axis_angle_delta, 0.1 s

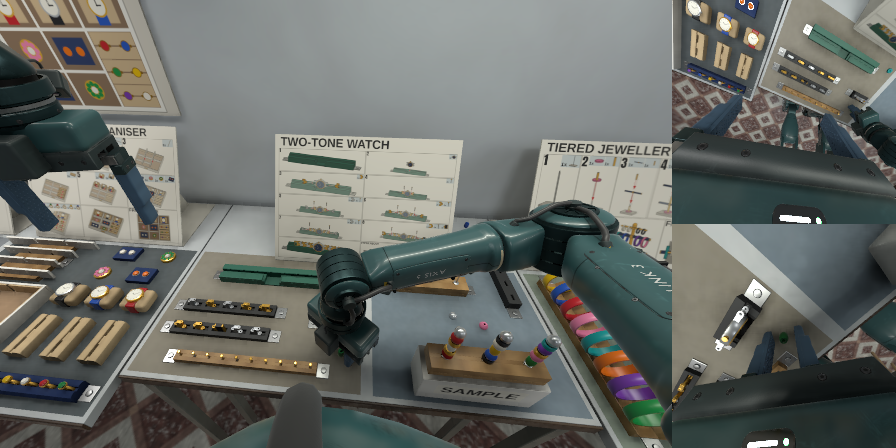R 324 -44 14, 0 -1 -100, -76 -65 1, 29. L 403 259 289, 1 0 -100, 0 -100 0, 110. Base. Camera 114 -10 491, 76 -9 -64, -11 -99 0

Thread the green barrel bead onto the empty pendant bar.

right position: 0.0 0.0 0.0; gripper: 0.9
base: 0.0 0.0 0.0
